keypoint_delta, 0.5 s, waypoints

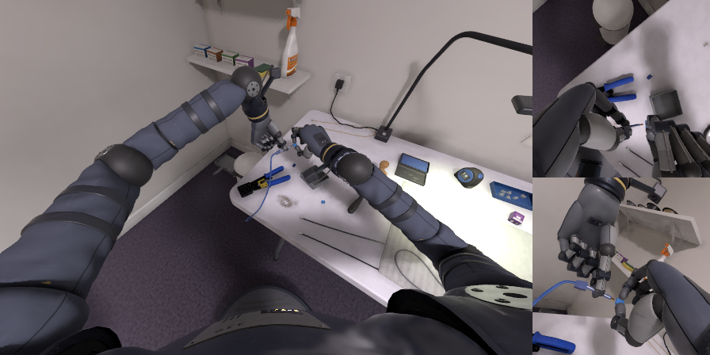R 93 388 444, -32 76 56, -32 -65 69, 0, tips 18 35 106, 19 56 107, 7 45 64, -10 42 57, -21 41 52. L 53 384 424, 69 65 -31, 43 -72 -54, 0, tips 16 -39 124, 17 -51 126, 7 -45 63, -10 -43 56, -22 -42 50. Base. Head -6 52. Camera 1321, 0 78 62, 100 0 0

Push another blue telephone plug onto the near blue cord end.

R504501504486498494489504488t501504498i501497498m500499501r501499501l500500500 L500500500t502490497i501509497m500500500r500501500l501501501 B500500500
